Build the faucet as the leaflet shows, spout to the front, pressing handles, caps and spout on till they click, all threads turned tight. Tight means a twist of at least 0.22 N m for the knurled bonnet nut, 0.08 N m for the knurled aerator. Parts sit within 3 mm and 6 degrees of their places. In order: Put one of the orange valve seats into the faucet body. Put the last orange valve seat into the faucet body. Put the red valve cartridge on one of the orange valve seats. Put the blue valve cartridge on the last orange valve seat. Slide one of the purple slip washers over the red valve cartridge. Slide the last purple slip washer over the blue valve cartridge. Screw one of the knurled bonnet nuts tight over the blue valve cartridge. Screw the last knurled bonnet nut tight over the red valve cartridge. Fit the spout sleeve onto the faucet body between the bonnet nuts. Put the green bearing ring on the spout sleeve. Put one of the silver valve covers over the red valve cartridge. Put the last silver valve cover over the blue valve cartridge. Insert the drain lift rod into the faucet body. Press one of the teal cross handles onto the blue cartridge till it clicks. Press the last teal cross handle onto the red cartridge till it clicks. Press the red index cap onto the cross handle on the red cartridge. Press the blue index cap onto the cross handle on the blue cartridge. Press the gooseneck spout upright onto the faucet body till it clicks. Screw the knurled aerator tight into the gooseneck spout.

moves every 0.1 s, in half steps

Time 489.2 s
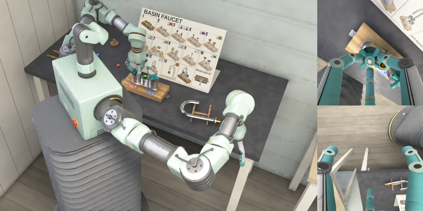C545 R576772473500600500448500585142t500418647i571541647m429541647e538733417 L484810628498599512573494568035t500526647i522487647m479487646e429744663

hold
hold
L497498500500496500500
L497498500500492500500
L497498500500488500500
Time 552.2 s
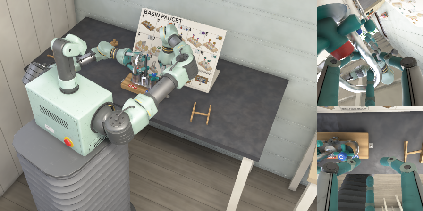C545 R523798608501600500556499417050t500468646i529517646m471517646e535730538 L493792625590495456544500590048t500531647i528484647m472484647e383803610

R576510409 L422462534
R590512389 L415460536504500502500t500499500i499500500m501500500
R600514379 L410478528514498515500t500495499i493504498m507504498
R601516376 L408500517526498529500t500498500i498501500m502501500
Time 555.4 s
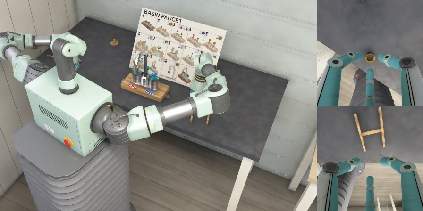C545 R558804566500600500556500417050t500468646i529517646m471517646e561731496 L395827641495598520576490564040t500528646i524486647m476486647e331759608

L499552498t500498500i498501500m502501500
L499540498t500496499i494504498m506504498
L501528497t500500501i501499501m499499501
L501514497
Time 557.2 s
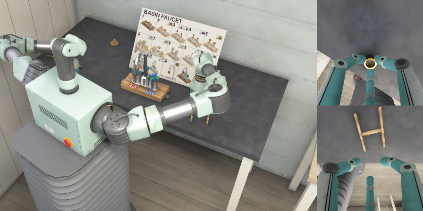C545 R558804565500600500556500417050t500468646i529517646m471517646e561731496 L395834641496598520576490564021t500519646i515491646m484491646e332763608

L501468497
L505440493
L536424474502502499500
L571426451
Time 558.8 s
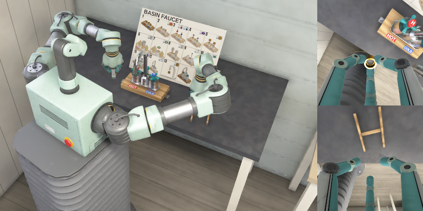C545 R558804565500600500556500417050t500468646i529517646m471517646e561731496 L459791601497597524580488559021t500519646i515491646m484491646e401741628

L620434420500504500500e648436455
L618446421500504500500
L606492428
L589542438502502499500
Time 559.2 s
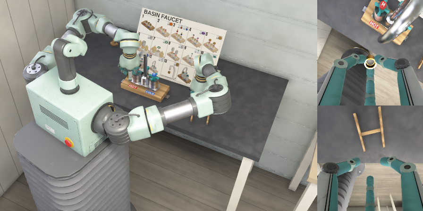C545 R559804565500600500556500417050t500468646i529517646m471517646e561731496 L479785588497597524581488557021t500519646i515491646m484491646e425732619

L556572460
L526574485
L503548524
L491524556m518508489
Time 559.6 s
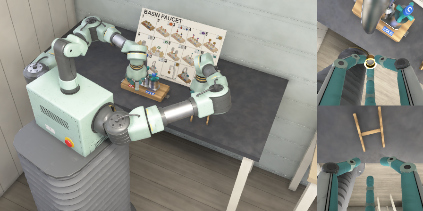C545 R559804565500600500556500417050t500468646i529517646m471517646e561731496 L485796587497597525582488557021t500519646i515491646m484491646e433740616

L488504574
L488498574
L491496563
L493496551
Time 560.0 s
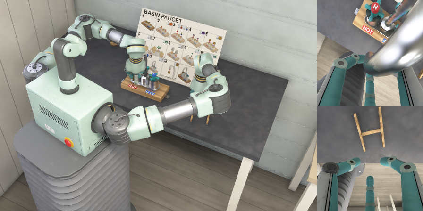C545 R558804565500600500556500417050t500468646i529517646m471517646e561731496 L483796599497597524582488557021t500519646i516492646m485491645e426740620

L495496535
L495496524
hold
Lm517510490
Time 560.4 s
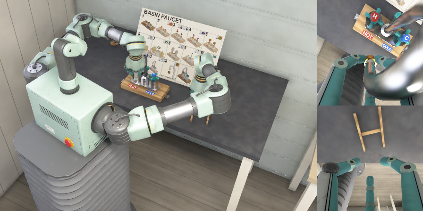C545 R559804565500600500556500417050t500468646i529517646m471517646e561731496 L483796603497597525582488556021t500519646i516492646m485491645e423739622

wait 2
L497498499
hold
L495498503
hold
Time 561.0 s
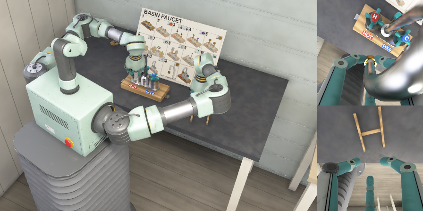C545 R559804565500600500556500417050t500468646i529517646m471517646e561731496 L483796603497597525582488557021t500519646i516492646m485491645e423739622

hold
hold
hold
L496498498498526501500e493512504
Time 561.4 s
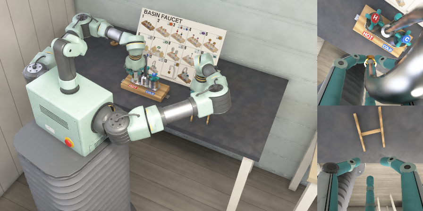C545 R559804565500600500556500417050t500468646i529517646m471517646e561731496 L483796603497597525582488556021t500519646i516492646m485491645e422739622

L495500496498552501500
L495500496496582500500
L495498499494598501500
L494498501490608503500
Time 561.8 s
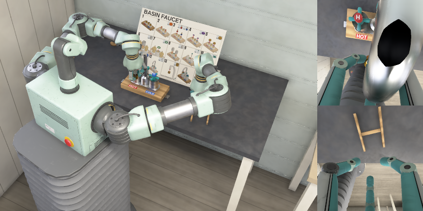C545 R559804565500600500556500417050t500468646i529517646m471517646e562730496 L483797603507598521599490513021t500519646i516492646m485491645e418740624

L495496503490608506500
L495496503490594506500i484509491m516510490
L497496502492574507500
L498496501494552506500
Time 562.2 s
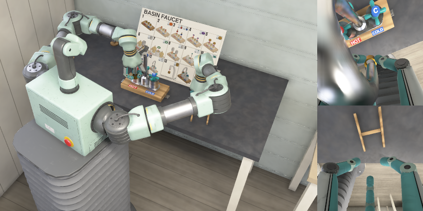C545 R558804565500600500556500417050t500468646i529517646m471517646e562730496 L483797603512599510592493461021t500519646i516491646m484492645e411739625

L500498500496532505500
L497498499497518502500
L497498499
L497496499500502500500
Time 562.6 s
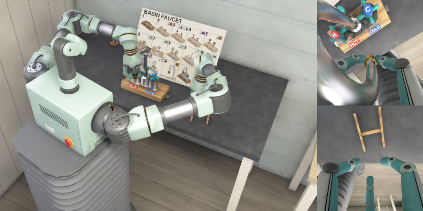C545 R559804565500600500556500417050t500468646i529517646m471517646e562730496 L483797603511599507587494451021t500519646i516491646m484492645e411738625

hold
hold
hold
L498494497
L497488495
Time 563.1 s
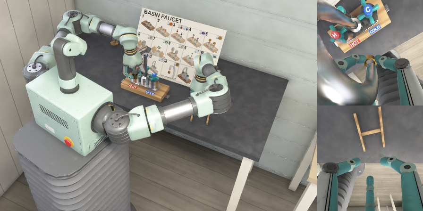C545 R559804565500600500556500417050t500468646i529517646m471517646e562730496 L483796603511599507587494452021t500519646i516491646m484492645e411738625

L497482495
L498480497
L498482497
L497486499
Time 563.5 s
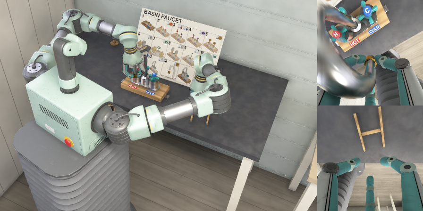C545 R558804565500600500556500417050t500468646i529517646m471517646e562730496 L483794603511599507587494452021t500519646i516491646m484492645e411736625

hold
L497494499
hold
hold
Li485510491m517509490
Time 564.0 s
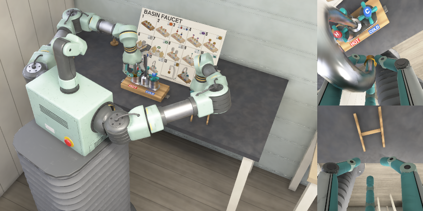C545 R558804565500600500556500417050t500468646i529517646m471517646e562730496 L483793603511599507587494452021t500519646i516491646m484492645e411736625

hold
hold
L497496499
L497494499
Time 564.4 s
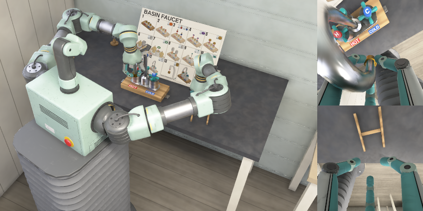C545 R559804565500600500556500417050t500468646i529517646m471517646e562730496 L483793603511599507587494452021t500519646i516491646m484491645e411736625

hold
L497492499500492500500
L497492499500476500500
L499492498500464500500
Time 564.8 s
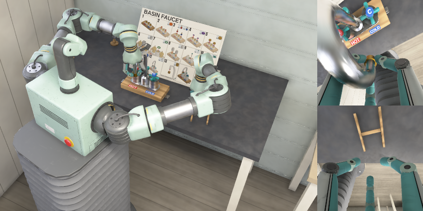C545 R559804565500600500556500417050t500468646i529517646m471517646e562730496 L483792603510599508591494459021t500519646i516491646m484491645e411735625

L498494497500456500500
L498494497499454498500
L498494497501452497500
L499494498502452499500
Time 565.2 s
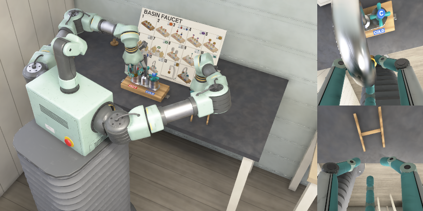C545 R559804565500600500556500417050t500468646i529517646m471517646e562730496 L483792603508599510599493485021t500519646i516491646m484491645e413736625

L499494498500454500500
L499494498500454500500
L499494498500454500500
L499494498500452500500
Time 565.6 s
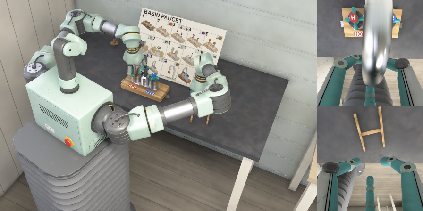C545 R558804565500600500556500417050t500468646i529517646m471517646e562730496 L483792603505599512599494512021t500519646i516491646m485491645e415736624

L499496498500452500500
L497496499500454500500
L499496498500454500500
L497494499500454500500
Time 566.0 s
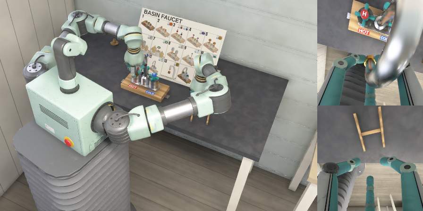C545 R559804565500600500556500417050t500468646i529517646m471517646e562730496 L483792603501599513592494539021t500519646i516491646m485491645e418737623

L499494498502454499500
L497496499502462499500
L497496499500476500500
hold
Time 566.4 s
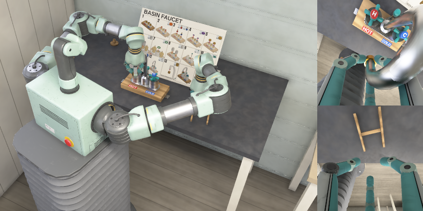C545 R559804565500600500556500417050t500468646i529517646m471517646e562730496 L483792603499599513582494557021t500519646i516491646m485491645e419738623

hold
hold
L497500499
L497504499
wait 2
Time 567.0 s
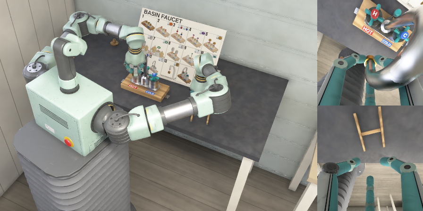C545 R558804565500600500556500417050t500468646i529517646m471517646e562730496 L483792603499599513582494557021t500519646i516491646m485491645e419738623

Lm516510491
hold
Li483509492
hold
L497502499500498500500t500493497i491505496m508506496
L496502498500494500500t500501500i500501500m501500500
L496500498506518499500t500502500i501500500m499499500
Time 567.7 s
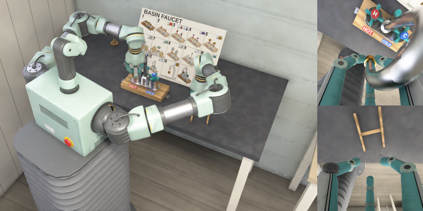C545 R558804565500600500556500417050t500468646i529517646m471517646e562730496 L483792603499599513581494558022t500520646i517491646m484491646e419738623

L494502497515564498500t500503500i502499500m498499500
L492500498525606495500t500503500i503498500m497498500
L491500496530630492500e453488514
L489498497529636486500m498499500
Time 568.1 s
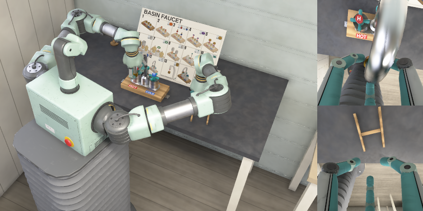C545 R559804565500600500556500417050t500468646i529517646m471517646e562730496 L483792603510597523598487512029t500523646i520489646m481489646e415735624

L486500499526638480500
L488498503518636480500t500501500i502499500m498499500
L490498506510634485500t500502501
L494498506504614491500t500497501i496502500m503502501e418516511
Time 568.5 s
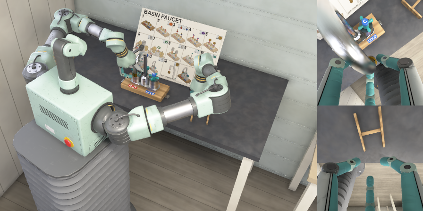C545 R558804565500600500556500417050t500468646i529517646m471517646e562731496 L482793603536592514574481436033t500524646i522488646m479488646e399738628

L498496504501576495500i496502500m503502501
L499498498501522497500t500495500i496502500e491510501
L501496495500458500500t500498499i498500499m501501499
L499498491498410501500t500494497i494503497m506503497
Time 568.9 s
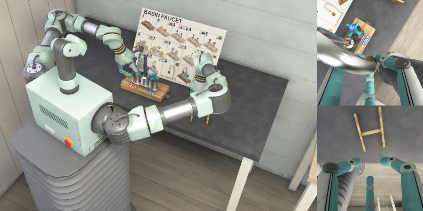C545 R558804565500600500556500417050t500468646i529517646m471517646e561730496 L482793603541591506557480420027t500522647i518490647m482490647e394739628

L501498490500378500500t500490495i488507494m511507494
L504498491500364500500t500489495i486508493m513508493
L507496491502356499500t500489495m511507494
L508496493502354499500t500491497i490506495m508505496
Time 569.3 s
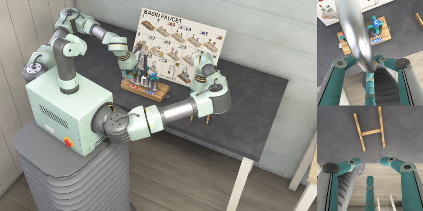C545 R558804565500600500556500417050t500468646i529517646m471517646e561730496 L482793602525592531596480480023t500520646i516490646m484491645e411735625

L507496496502354499500t500492497i492506496m507504497
L508496498502356499500i490507495m509505496e604482453
L507496500500356500500t500490496i489509494m511507495e588486456
L505496501502366499500t500495497i493505496m506504497
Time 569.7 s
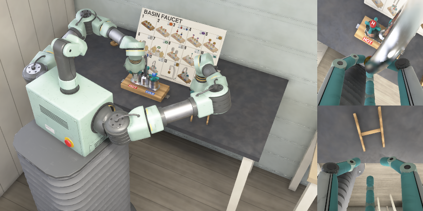C545 R559804565500600500556500417050t500468646i529517646m471517646e561731496 L483793602493591540578480560023t500520646i517490646m484490645e429732617

L504496502502404499500t500499499i498502499m501501499
L498496501502458499500t500501500i501500500m499500500e520490486
L493496500500532500500t500502500i501499500m498499500
L489496497500590500500t500504500i502498500m497499500
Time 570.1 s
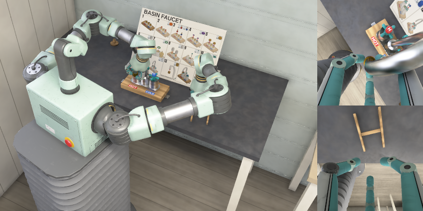C545 R559804565500600500556500417050t500468646i529517646m471517646e561731496 L484793602480591535552480583027t500521646i518488646m482489646e434730614

L487498498500626500500
L487498498500640500500
L487498501500644500500
L487498501500644500500i501500500m499500500e386522546
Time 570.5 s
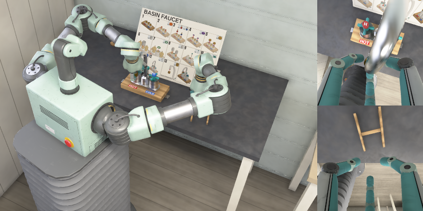C545 R558804565500600500556500417050t500468646i529517646m471517646e561731496 L483793602510591540596480522032t500525646i520487646m480488645e421727620

L488498503499644498500i502500500m498499501
L489498504499642498500t500501501
L492496507499636498500i502500500m498499501
L495496507502628499500t500499500i499501500m501501500
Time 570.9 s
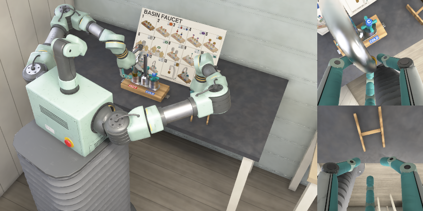C545 R558804565500600500556500417050t500468646i529517646m471517646e561731496 L482793603536592518580480444035t500526647i522487646m479487646e400732627

L499496505501598497500t500495500i496502500m504502500e444512507
L499496503501558497500t500495500
L499498498500494500500t500495500i496502500m504502500e501504502
L499498494500438500500t500499499i499501499m501501499e537502497
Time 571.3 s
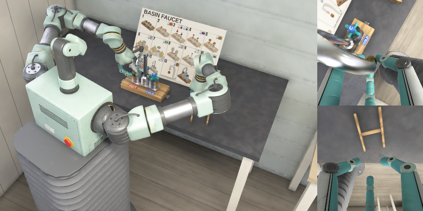C545 R558804565500600500556500417050t500468646i529517646m471517646e561730496 L482792603541591503552480417027t500522647i518489646m482489646e393733628

L501498490500398500500t500495497i495503497m505503497
L504498491500374500500t500491496i490506495m509506495
L507498491500362500500m509506495
L507496491502356499500t500490496i489507495m510506495
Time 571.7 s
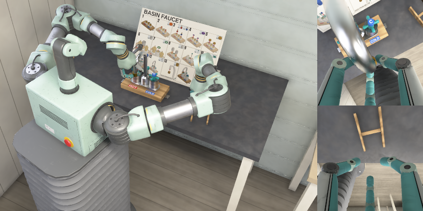C545 R558804565500600500556500417050t500468646i529517646m471517646e561730496 L482793602529592527592480467023t500521646i516490645m484491645e407731625

L506496494502356499500t500490496
L508496498502356499500t500490496i489508494m511506495
L507496500502356499500
L505496501502354499500
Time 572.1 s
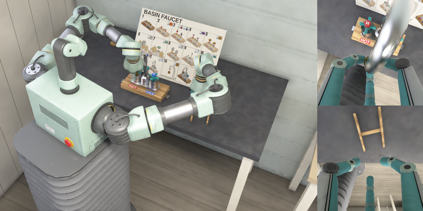C545 R559804565500600500556500417050t500468646i529517646m471517646e561731496 L483793602499592540586480547023t500520646i516489645m484490645e426728618

L504498502502374499500t500495498i494505497m506504497
L501496502500416500500t500499500i499501500m501501500
L496496500500480500500t500502500i501500500m499500500
L492496498500552500500t500503500i502499500m498499500
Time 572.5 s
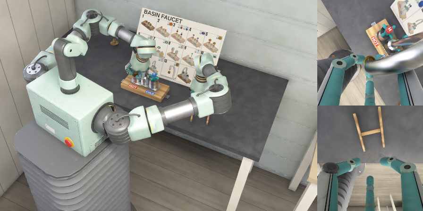C545 R559805565500600500556500417050t500468646i529517646m471517646e561730496 L484792602478591534548480585025t500521646i517488646m483490645e434730614

L487498498502604499500m498499500e453492523
L487498498502632499500t500502500i502499500e430496534
L486498499500642500500
L488498500500644500500
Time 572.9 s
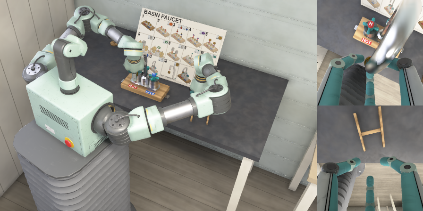C545 R558804565500600500556500417050t500468646i529517646m471517646e561731496 L483793602504591541591480536030t500524646i519487646m481489645e424728619

L489498502500644500500
L490498503500644500500
L490498506500640500500
L492496507500632500500i501500500m499499500
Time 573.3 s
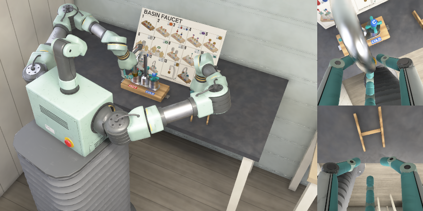C545 R558804565500600500556500417050t500468646i529517646m471517646e561731496 L482793602533592523587480455031t500524646i520487646m481489645e404731626

L495496507501620497500t500497500i498503500m501501501e419518513
L499496505501586497500t500496500m502502501
L499496503501550497500i497502501m502502501
Lt500499500i501500500m500501500
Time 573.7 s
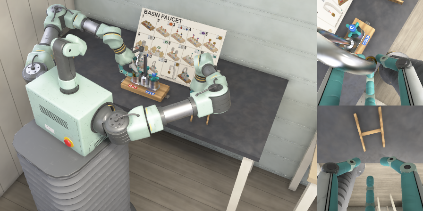C545 R558804565500600500556500417050t500468646i529517646m471517646e561731496 L482792603541591502550480416027t500522647i518489646m482490647e393733627

Lt500495498i495503498m505503497
L497498499500502500500t500491496i490506494m511506494
Lt500489495i487508493m514507493
Lt500491496i490506495m511505495
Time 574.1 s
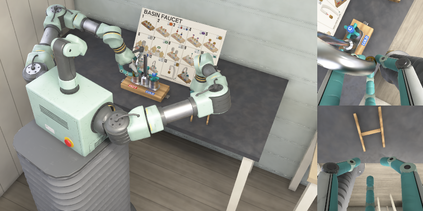C545 R558804565500600500556500417050t500468646i529517646m471517646e561731496 L482793603541591501547480414023t500521646i516490645m484491645e393733628

Lt500493497i493505497m507504497
hold
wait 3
L498494497500460500500e521504500
L499494494500420500500
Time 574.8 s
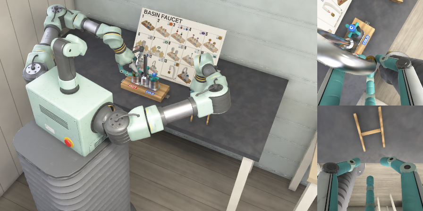C545 R558804565500600500556500417050t500468646i529517646m471517646e561731496 L482793603540591505556480420024t500521646i517491646m484491645e393733627

L501494490500386500500i492505496m508504497
L503494489499370498500i493504496m507503497
L504496491499362498500m507504497
L505496493501356497500t500492497i491505496m509505496
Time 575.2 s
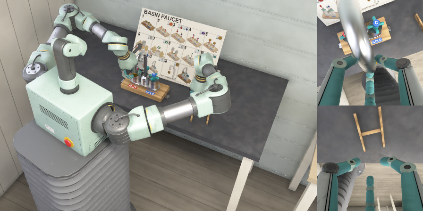C545 R558804565500600500556500417050t500468646i529517646m471517646e561731496 L483792602526592531596480480024t500521646i517490645m484490646e408730625

L506496494502356499500t500491496i490506495m510507495
L507496496502354499500t500493497i493504496m507505496
L506496499500356500500t500492497i492505496m509506496
L507496500500356500500t500492496i491506495m510507495
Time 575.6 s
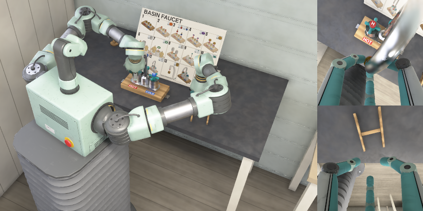C545 R559804565500600500556500417050t500468646i529517646m471517646e561731496 L483792602493592540578480560024t500520646i517490645m483490646e427728618

L505496501500384500500t500496499i495503498m505503498
L501496502502426499500t500501500i500501500m500501500
L496496500502494499500t500502500i501500500m498500500
L492496498502564499500t500503500i502499500m497499500
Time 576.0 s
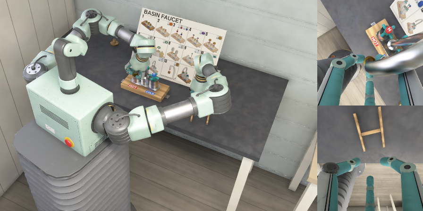C545 R559804565500600500556500417050t500468646i529517646m471517646e561730496 L484792602480591535552480583027t500522646i518489646m482489646e434729614

L489496497500614500500t500503500e448492526
L486496496500636500500t500502500e425498537
L486498499500642500500
L487498501502644499500i502499500m498499500
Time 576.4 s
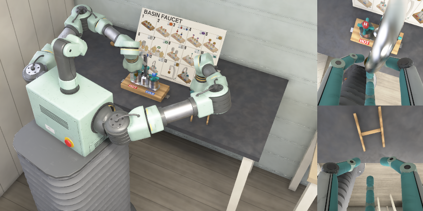C545 R558804565500600500556500417050t500468646i529517646m471517646e561731496 L483792602510592539595480522031t500524646i519488646m480488646e423728620

L488498503502644499500t500501500
L489498504500644500500i503499501
L491498505500638500500t500501501m499499501
L492498507500630500500m499500501e400522519
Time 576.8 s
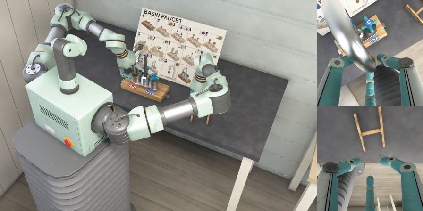C545 R558804565500600500556500417050t500468646i529517646m471517646e562731496 L482792603535592518580480444035t500525646i522487647m478487646e403731626

L497496506501614497500t500496500i496503500m503502500e427516510
L499496505501578497500t500495500m504503500
L500496500501532497500t500495500i495503500m504503500
L500498496500470500500t500499500i499500500m501500500e514506501
